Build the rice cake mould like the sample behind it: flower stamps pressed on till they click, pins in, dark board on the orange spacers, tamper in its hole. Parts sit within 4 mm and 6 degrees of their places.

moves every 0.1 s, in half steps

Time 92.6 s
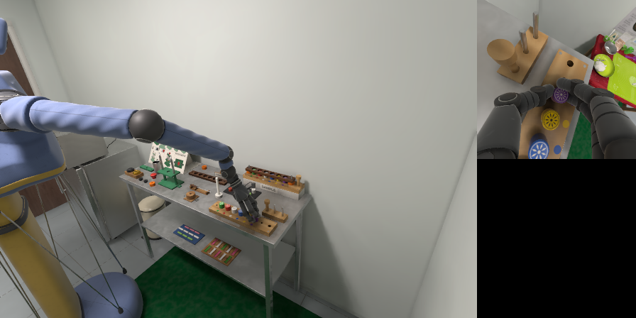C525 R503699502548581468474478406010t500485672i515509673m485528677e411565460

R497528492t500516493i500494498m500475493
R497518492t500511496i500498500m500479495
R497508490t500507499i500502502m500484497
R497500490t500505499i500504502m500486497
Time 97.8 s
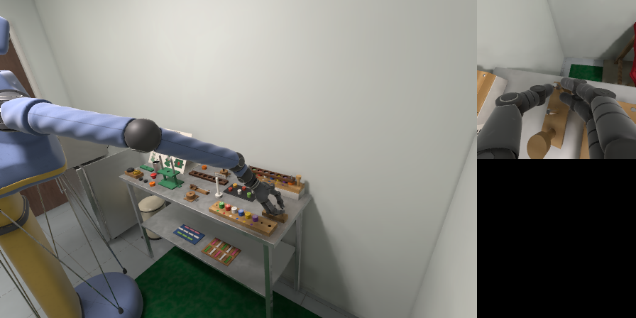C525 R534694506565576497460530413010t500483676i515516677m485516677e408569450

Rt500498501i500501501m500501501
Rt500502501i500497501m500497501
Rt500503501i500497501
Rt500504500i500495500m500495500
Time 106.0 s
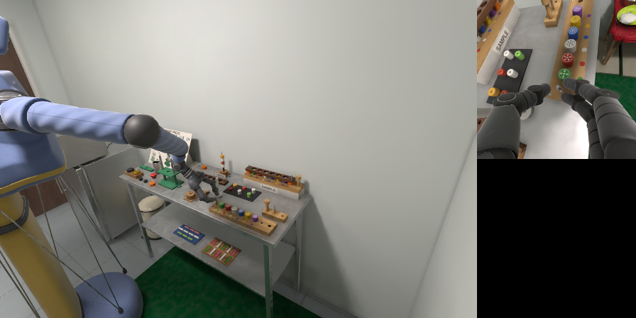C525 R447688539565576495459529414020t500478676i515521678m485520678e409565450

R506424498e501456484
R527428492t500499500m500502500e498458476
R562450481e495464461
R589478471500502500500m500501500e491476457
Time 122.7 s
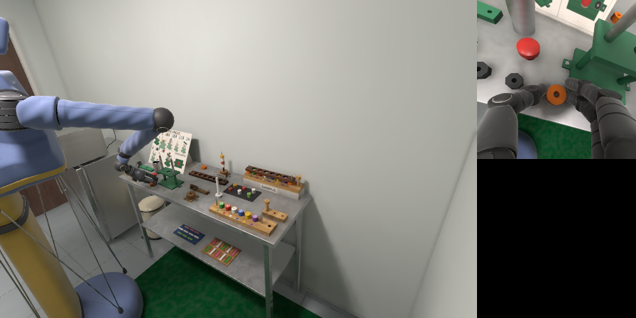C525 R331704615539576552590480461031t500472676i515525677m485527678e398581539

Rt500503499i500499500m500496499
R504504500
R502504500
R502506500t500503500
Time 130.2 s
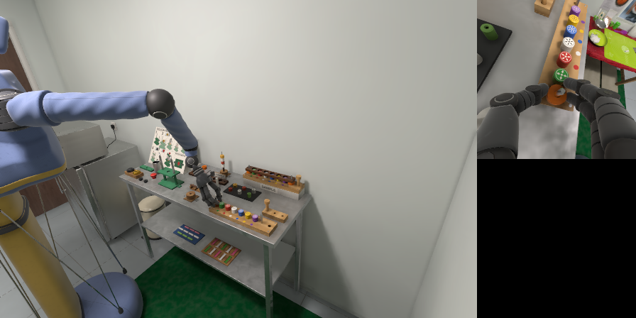C525 R450698538550577461458482411028t500474676i515522677m485528679e413553499

Rt500497500i500503500m500502500
Rt500496500i500504500m500503500
Rt500493500i500507500m500506499
Rt500491500i500508500
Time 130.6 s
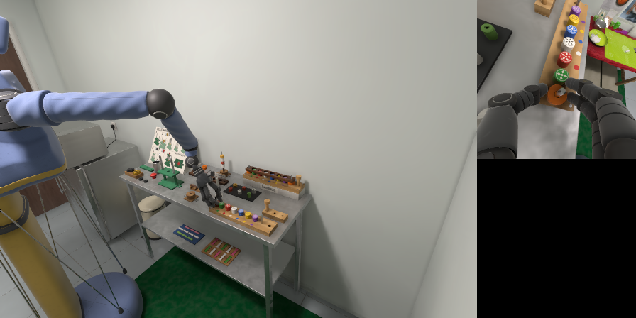C525 R450698538550577461458482411035t500472676i515526677m485531679e413553499

Rt500491501m500502500
Rt500492501
Rm500499500
R502498500t500494501i500501501
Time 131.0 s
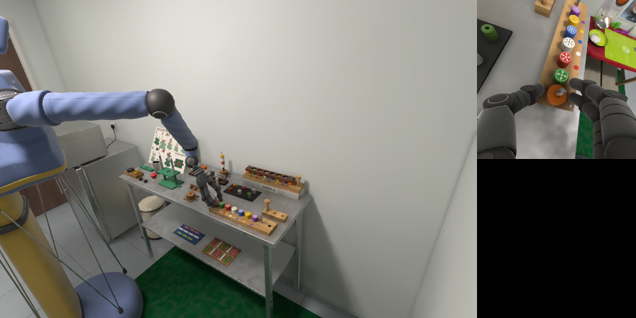C525 R450698538550577461458482411045t500465676i515532678m485534678e413553499

R502476500
R504448500t500499500
R502418500t500503500
R502402504t500504500
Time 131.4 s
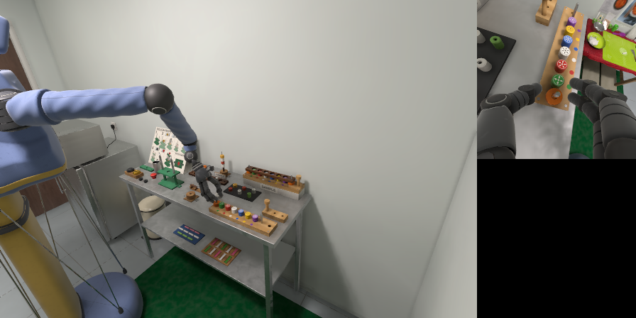C525 R450687538550578461459482411049t500462677i515533678m485533678e414546495

R499396510e499424488
R496408524498498502500t500501500i500501500m500501500e496432502
R493434542498492500500e495448516
R488466551498482500500t500499500e494466524
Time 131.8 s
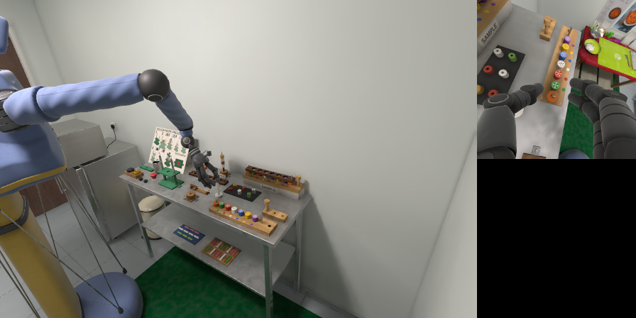C525 R448668543551577463461482410046t500465677i515534678m485534678e413533493

R486488555500472500500m500501500e494472526
R485504559500466500500e497486518
R483512569500464498500e496490528
R478518579500464498500e495496538
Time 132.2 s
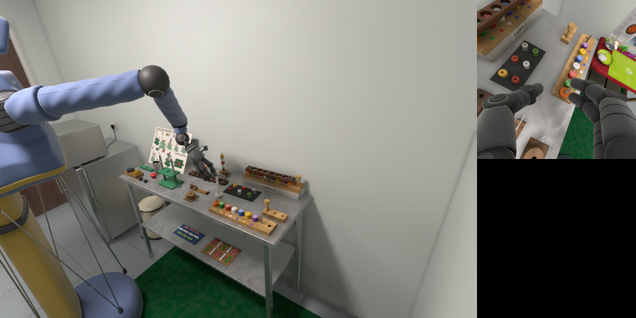C525 R445666556559577475482482403048t500464677i515534678m485534678e412531498

R477518585500464498500
R477516587502462500500
R477518585502462500500
R478518583502462500500e501520508
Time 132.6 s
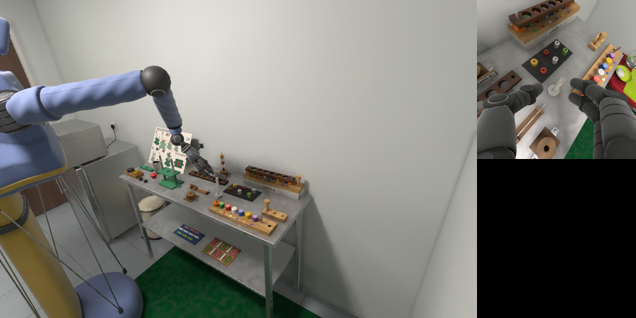C525 R439669574564576491508481402048t500464677i515534678m485534678e412532505

R480520583502462498500e505542488
R480520583502462498500e508556481
R480520583502462500500e505540488
R479518585504462500500e505538482
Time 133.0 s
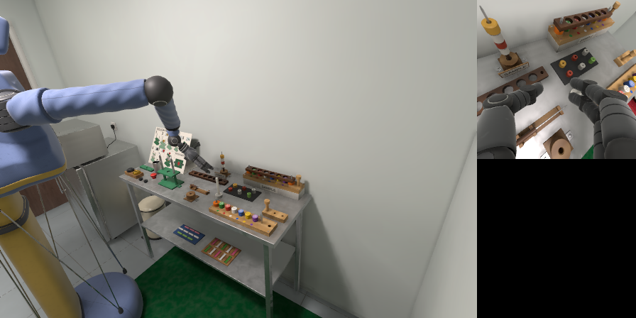C525 R434672592565576508533481408048t500464677i515534678m485534678e413542503

R479516587504462498500e503532488
R479518585502462498500
R481516587502460498500
R479518585504460500500
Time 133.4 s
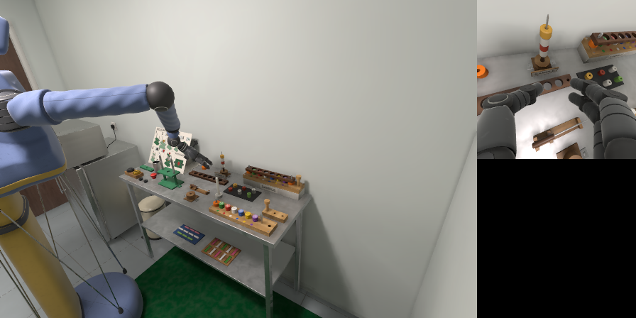C525 R428675611562575525556480420048t500464677i515534678m485534678e413547504

R480516583504460500500
R482516583502462500500
R481516585502462500500
R481518585504460500500e496490530
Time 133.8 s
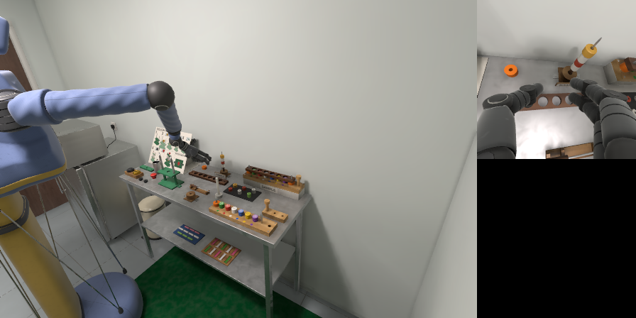C525 R424677627555574539573480435048t500464677i515534678m485534678e412547509

R482518581504460500500
R484514571502462500500
R490514555502462500500
R494520550502464500500
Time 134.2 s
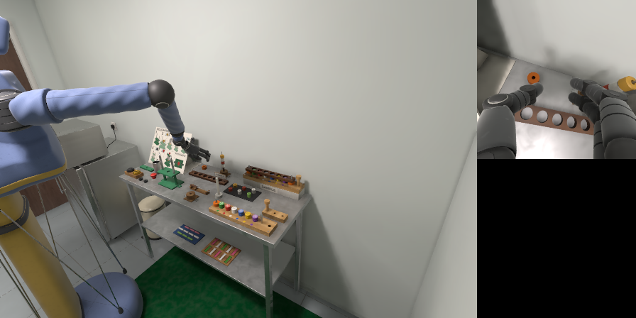C525 R419680645541574553589479460048t500464677i515534678m485534678e411546515

R490534557502470500500
R484546571504478500500
R485554565502482500500
R490552549502484500500
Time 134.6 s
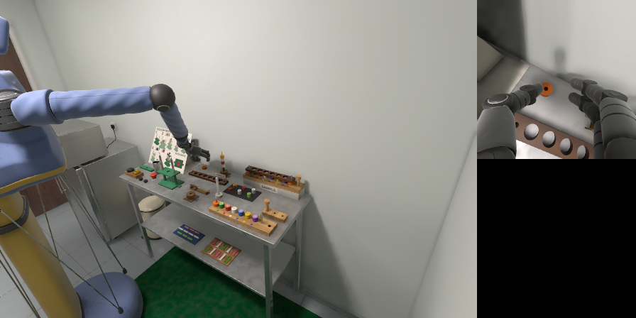C525 R415688658531574560595479476048t500464677i515534678m485534678e408553524

R496542530502490500500
R499530516502494500500
R501518508502496500500
R502514506500496500500
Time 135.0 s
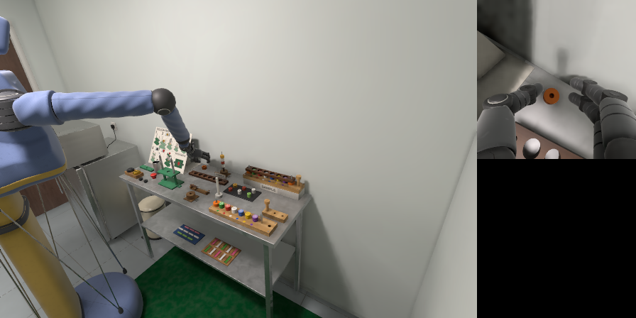C525 R414694663528573563596479481048t500464677i515534678m485534678e406557528

R502512504
hold
hold
hold
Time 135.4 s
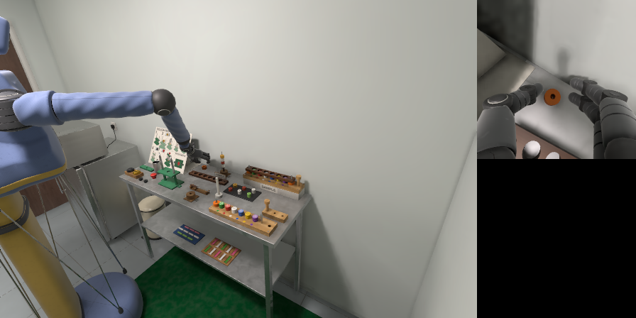C525 R413695664527573562596479482048t500464677i515534678m485534678e406558529

hold
hold
R502504500
R502502500
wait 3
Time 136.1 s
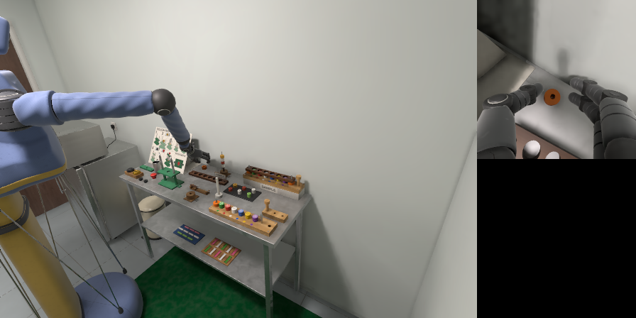C525 R413694664527573563596479482048t500464677i515534678m485534678e406558528

R502524498
R504540498502498500500t500505500i500495500m500496500
R504546498t500512500i500488500m500488500
R506538500t500504499i500497499m500497499
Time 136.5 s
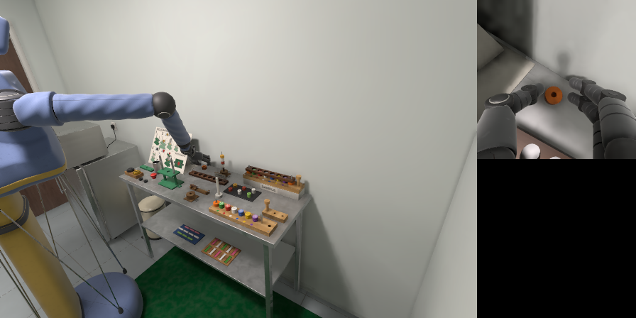C525 R414700664527573563596480483039t500469677i515530679m485531678e405562529

R502530500t500503500i500497500m500498500
R504520500t500501500i500499500m500499500
Rt500506499i500495499m500496500
Rt500509498i500493499m500493499
